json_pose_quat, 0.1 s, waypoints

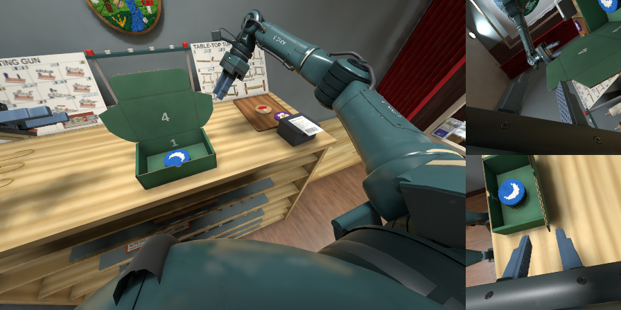R 606 -194 200, -1 59 -81, 100 -3 -3, 35. L 542 216 246, 0 -100 1, 74 -1 -67, 40. Base. Camera 104 -32 428, 65 -28 -71, -39 -92 0
{"right": {"position": [0.606, -0.194, 0.200], "rotation": [0.225, -0.687, -0.658, -0.210], "gripper": 0.035}, "left": {"position": [0.542, 0.216, 0.246], "rotation": [0.285, 0.285, 0.644, -0.650], "gripper": 0.040}, "base": [0.000, 0.000, 0.000]}

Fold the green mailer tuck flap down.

{"left": {"position": [0.549, 0.209, 0.247], "rotation": [0.201, 0.205, 0.674, -0.680]}}
